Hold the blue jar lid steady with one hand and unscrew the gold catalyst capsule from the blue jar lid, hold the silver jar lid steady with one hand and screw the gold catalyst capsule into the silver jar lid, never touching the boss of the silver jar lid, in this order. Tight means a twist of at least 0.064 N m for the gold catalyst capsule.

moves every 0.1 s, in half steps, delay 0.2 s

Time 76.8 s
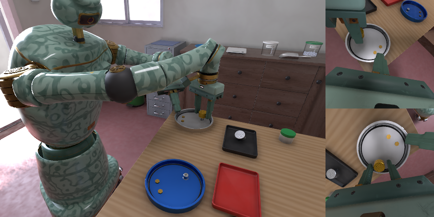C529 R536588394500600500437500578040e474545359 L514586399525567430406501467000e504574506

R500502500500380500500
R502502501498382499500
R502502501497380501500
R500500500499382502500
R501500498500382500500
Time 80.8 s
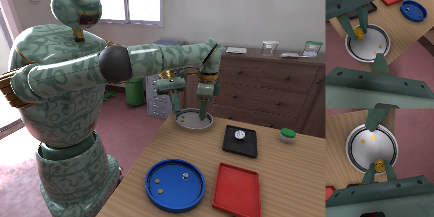C529 R536588394499600500538500593028e472532361 L514586399525567430406501467000e504574506

R503502499501624498500
R503502499501620498500
R503502499500584500500
hold
R503502499499508497500
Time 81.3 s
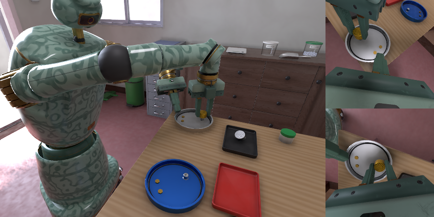C529 R536588394499600500600501507028e472531361 L514586399525567430406501467000e504574506

hold
hold
R503502499500498500512
hold
R502502501501496498500
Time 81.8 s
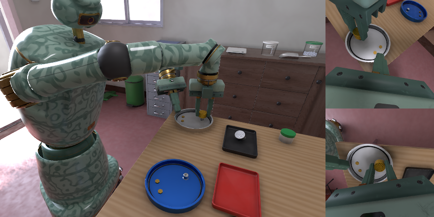C529 R536588394499600500600501491028e471530362 L514586399525567430406501467000e504574506

R500500500499460497500
R500500500498412499500
R502500501499386502500
R502502501499378502500
R500500500499378502500
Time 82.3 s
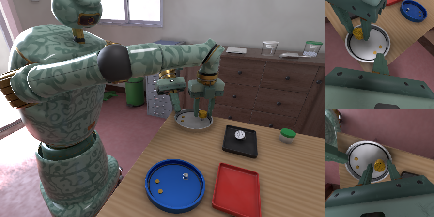C529 R536588394500600500598500522040e472532360 L514586399525567430406501467000e504574506

R500500500497378501500
R501502498498378499500
R500502500500376500500
R501500498499378502500
R502500501497376501500
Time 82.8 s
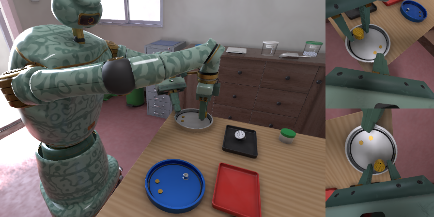C529 R536588394500600500523500597040e473539359 L514586399525567430406500467000e504574506

R502502501497378501500
R500502500497378501500
R500502500500376500500
R500502500500376500500
R500502500499376502500
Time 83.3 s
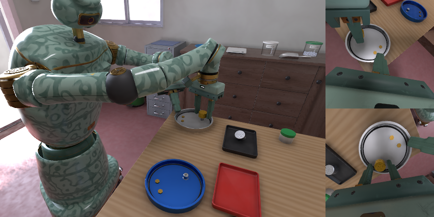C529 R536588394500600500423500564040e474546359 L514586399525567430406501467000e504574506

R502500501497378501500
R502500501498378499500
R500500500498378499500
R500500500500376500500
R500502500499378502500e502514507
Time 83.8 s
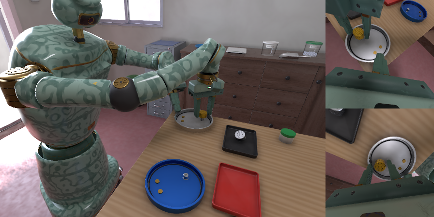C529 R536588394500600500405500468040e475553361 L514586399525567430406500467000e504574506

R500502500497378501500e501506504
R503500499498378499500e499500502
R502500501500376500500e498498499
R500500500500380500500e501500498
R501500498499378502500e500502500
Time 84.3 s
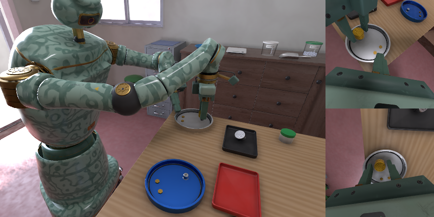C529 R536588394500600500500500400040e475556363 L514586399525567430406500467000e504574506

R501500498499380502476
R502500501500418500500
R502502501500466500500
R502502501500492500500
R500502500500502500500
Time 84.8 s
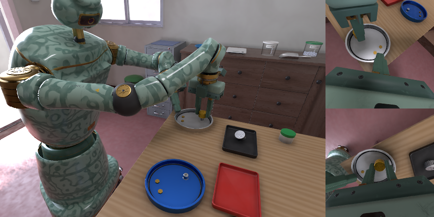C529 R536588394500600500584500446028e475557363 L514586399525567430406500467000e505574506

R500502500501542498500
R502502501500590500500
R502502501500616500500
R502502501501622498500
R502502501501624498500
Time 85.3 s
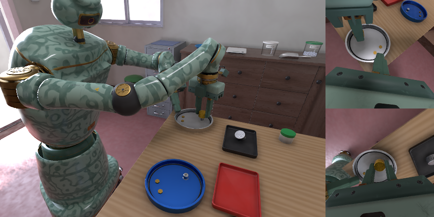C529 R536588394500600500574500433028e475555363 L514586399525567430406501467000e505574506

R503502499501622498500
R503502499501624498500
R503502499501622498500
R503502499501624498500
R503502499501622498500
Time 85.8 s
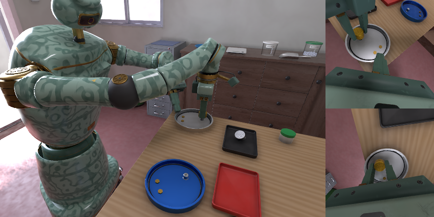C529 R536588394500600500472500404028e475549360 L514586399525567430406501467000e504574506

R503502499501622498500
R503502499501622498500
R503502499501624498500
R503502499501622498500e494470498
R503502499501624498500
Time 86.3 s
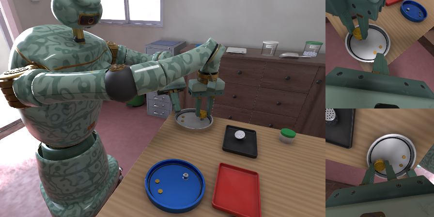C529 R536588394499600500401500484028e474543359 L514586399525567430406501467000e504574506

R503502499499622497500
R501502498499622497500
R501502498501622498500
R503502499501624498500
R503502499499622497500
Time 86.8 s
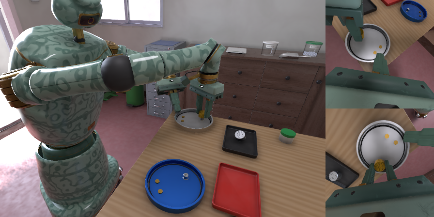C529 R536588394499600500443500582028e473536360 L514586399525567430406501467000e504574506

R502502501499624497500e497488503
R502502501500622500500
R502502501500622500500e499502502
R500502500501624498500e500504494
R501502498501622498500
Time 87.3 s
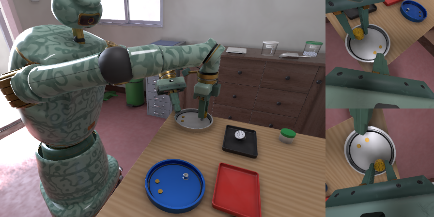C529 R536588394500600500549500587028e472532361 L514586399525567430406501467000e504574506

R502502501501618498500
R502502501501582498500
R502502501501536498500
hold
R503502499500500500500
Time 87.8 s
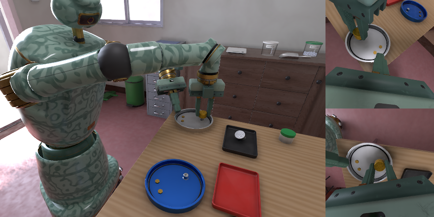C529 R536588394499600500600501497028e471530362 L514586399525567430406501467000e504574506

hold
R502502501501500498500
hold
hold
R502502501501500498512
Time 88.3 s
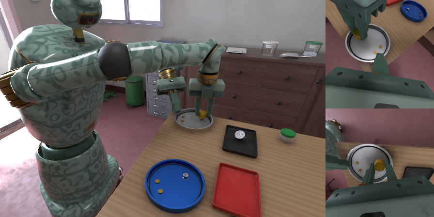C529 R536588394499600500599501490028e471530362 L514586399525567430406501467000e504574506

hold
hold
R503500499500500500500
R501500498500496500500
R500500500500460500500
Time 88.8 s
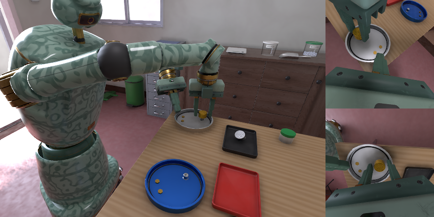C529 R536588394500600500599500490040e471530362 L514586399525567430406501467000e504574506

R500500500500412500500
R502500501499384502500
R501502498497376501500
R501502498497376501500
R500502500499378502500
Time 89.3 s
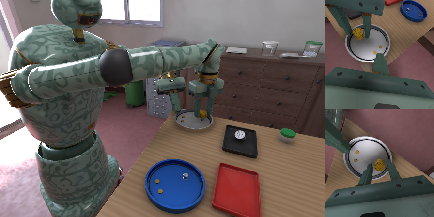C529 R536588394500600500586500552040e472534360 L514586399525567430406501467000e504574506

R502502501499378502500
R502502501500378500500
R500500500498378499500
R501500498497376501500
R500502500497378501500
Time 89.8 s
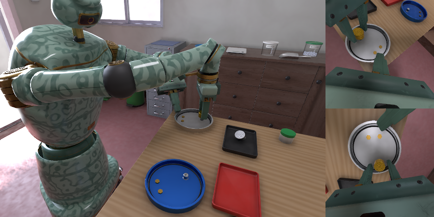C529 R536588394500600500491500600040e473541359 L514586399525567430406501467000e504574506

R500502500499378502500
R500500500500376500500
R502502501500378500500
R502502501497378501500
R500502500497378501500
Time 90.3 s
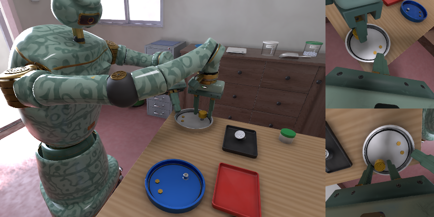C529 R536588394500600500406500534040e474548359 L514586399525567430406501467000e504574506

R500500500498378499500
R501502498500376500500
R502500501500376500500
R502502501497378501500e501514509
R500502500498380499500e501504503
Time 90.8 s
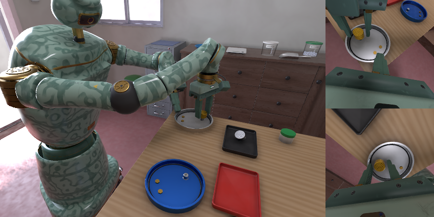C529 R536588394500600500429500430040e475554361 L514586399525567430406501467000e504574506

R501500498498376499500e501500498
R500498500500376500500e500498500
R500500500499376502500e500498500
R502502501499376502500
R501502498500380500476
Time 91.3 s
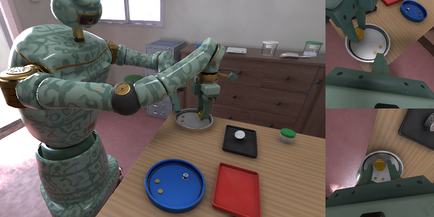C529 R536588394500600500520500402040e475556362 L514586399525567430406501467000e504574506

R500502500500418500500
R500500500500464500500
R502500501
hold
hold
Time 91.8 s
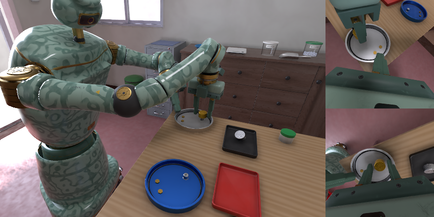C529 R536588394500600500586500449040e475558364 L514586399525567430406501467000e504574506

R500500500500504500500
R500500500500540500500
R500500500500588500500
R502500501500614500500
R502502501501620498500
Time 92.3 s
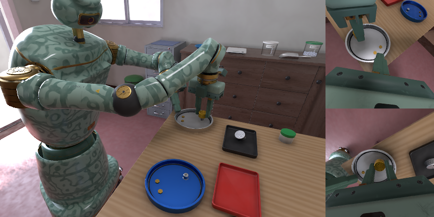C529 R536588394500600500579500439028e475557364 L514586399525567430406501467000e504574506

R500500500501624498500
R501500498500624500500
R501502498500622500500
R503500499501622498500
R503500499501624498500
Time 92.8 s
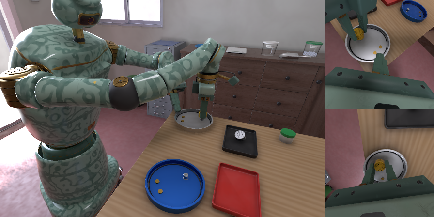C529 R536588394500600500472500404028e475551361 L514586399525567430406501467000e504574506

R503500499501622498500
R503500499501622498500e496470494
R503502499501624498500
R503502499501624498500
R503502499501622498500
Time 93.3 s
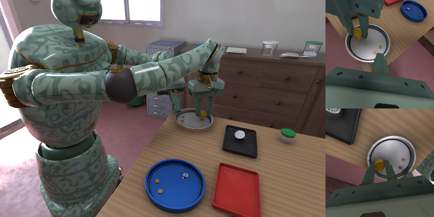C529 R536588394500600500401500484028e474544359 L514586399525567430406501467000e504574506

R503500499501620498500
R503500499501622498500e494470500
R503500499501624498500
R503500499499622497500
R503502499499620497500
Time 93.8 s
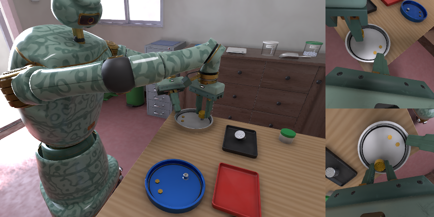C529 R536588394499600500444499583028e473538360 L514586399525567430406501467000e504574506

R503502499501622498500
R503500499501624498500e497486503
R501500498499624497500e500494500
R503502499501624498500e501500498
R503502499501622498500
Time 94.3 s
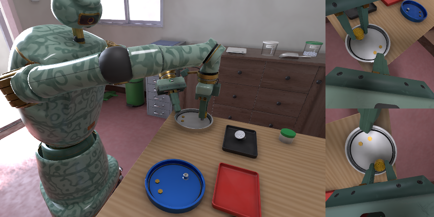C529 R536588394499600500549500587028e472532361 L514586399525567430406501467000e504574506

R502500501501622498500
R502500501501620498500
R502500501501584498500
R503502499501536498500
hold
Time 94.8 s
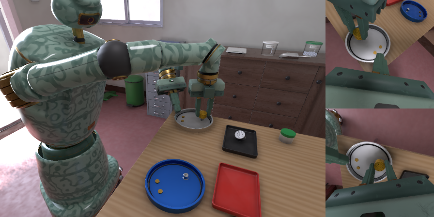C529 R536588394499600500600501497028e471530362 L514586399525567430406501467000e504574506

hold
R502500501500500500512
hold
hold
hold
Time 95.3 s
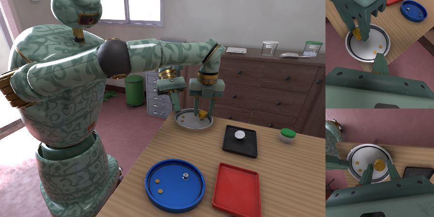C529 R536588394499600500599501490039e471529363 L514586399525567430406501467000e504574506

R501502498501482498500
R501502498500436500500
R500500500498396499500
R502500501497378501500
R503502499499378502500
R501502498499378502500
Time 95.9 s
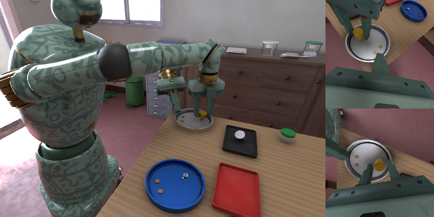C529 R536588394500600500598500520040e472531361 L514586399525567430406501467000e504574506

R500502500500378500500
R500502500498378499500e506520496
R500502500497376501500
R500500500497378501500
R502500501499378502500
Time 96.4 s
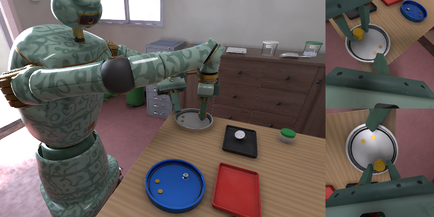C529 R536588394500600500514500599040e473538359 L514586399525567430406501467000e504574506

R503500499499380502500
R500502500499378502500
R500502500498378499500
R500502500498376499500
R500502500500378500500
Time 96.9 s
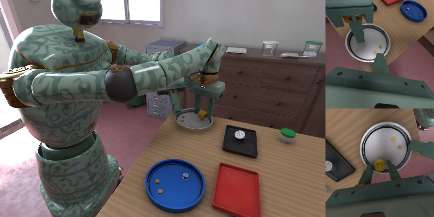C529 R536588394500600500424500565040e474545359 L514586399525567430406501467000e504574506

R500502500499378502500
R502500501497380501500
R502500501498380499500
R500502500500378500500
R500502500500376500500
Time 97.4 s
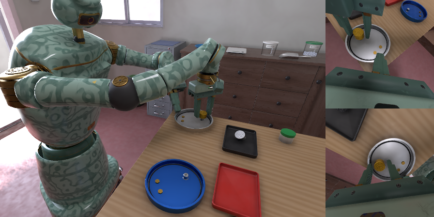C529 R536588394500600500408500460040e475551361 L514586399525567430406501467000e504574506

R502502501498378499500e502510507
R502500501498380499500
R501500498497378501500e499500502
R500502500499378502500e501496498
R501500498499378502500
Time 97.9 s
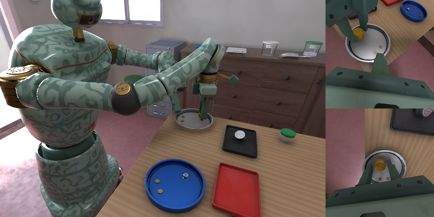C529 R536588394501600500506500400040e475556363 L514586399525567430406501467000e504574506

R501500498500396500476
R502500501500442500500
R502500501500482500500
hold
R500500500500520500500
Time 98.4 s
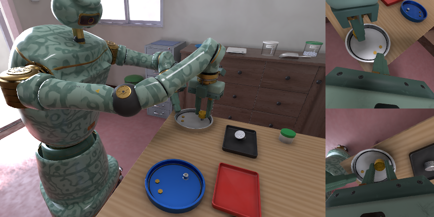C529 R536588394500600500583500444028e475557364 L514586399525567430406501467000e504574506

R500500500500566500500
R502502501501604498500
R502500501501620498500
R502500501501624498500
R503500499501624498500
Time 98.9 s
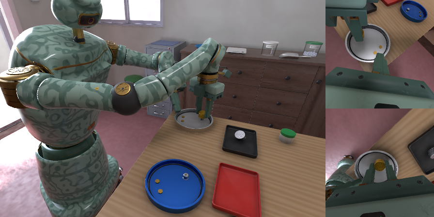C529 R536588394500600500564500423028e475555362 L514586399525567430406501467000e504574506

R503502499501624498500
R503502499501622498500
R503500499501622498500
R503500499501622498500
R503500499501622498500
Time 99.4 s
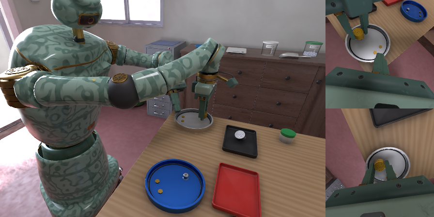C529 R536588394500600500448500415028e475549360 L514586399525567430406501467000e504574506

R503500499501622498500
R503502499501620498500
R501502498501622498500
R501502498501624498500e494470498
R501502498501622498500
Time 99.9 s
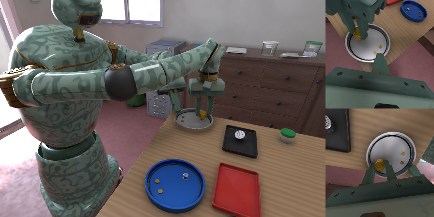C529 R536588394499600500400499509028e474543359 L514586399525567430406501467000e504574506

R503500499501624498500
R503502499501622498500
R503502499499624497500
R501500498499622497500
R501500498501622498500
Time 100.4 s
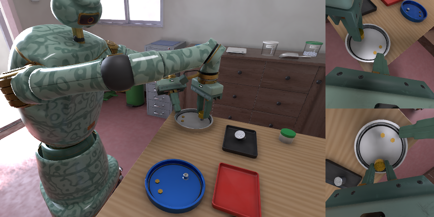C529 R536588394499600500466499594028e473536360 L514586399525567430406501467000e504574506

R500502500500622500500e499492504
R502502501500622500500
R502500501501624498500e500498500
R502500501501622498500
R502502501503624499500
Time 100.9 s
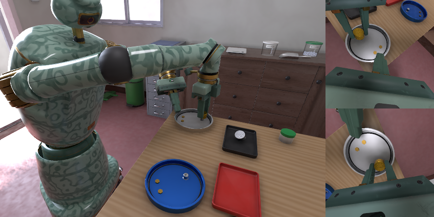C529 R536588394499600500570500571028e472532361 L514586399525567430406501467000e504574506

R502500501501606498500
R502500501501560498500
hold
hold
hold
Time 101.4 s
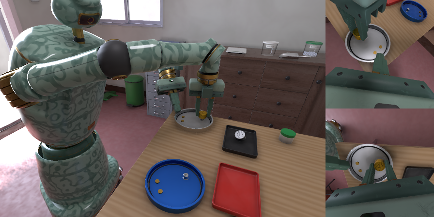C529 R536588394500600500599500487028e471529362 L514586399525567430406501467000e504574506

hold
hold
R502500501
hold
hold
R502500501500500500513
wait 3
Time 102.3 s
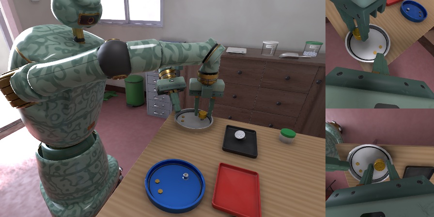C529 R536588394499600500599501487041e471529363 L514586399525567430406501467000e504574506

R503502499500482500500
R502502501500436500500
R500502500500396500500
R501500498500380500500
R500502500499380502500e504520495
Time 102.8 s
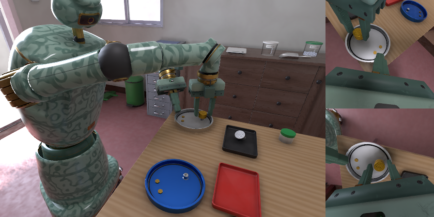C529 R536588394500600500598500518041e472531362 L514586399525567430406501467000e504574506

R500502500497378501500
R502500501497376501500
R500500500499376502500
R500502500499378502500
R500502500500376500500
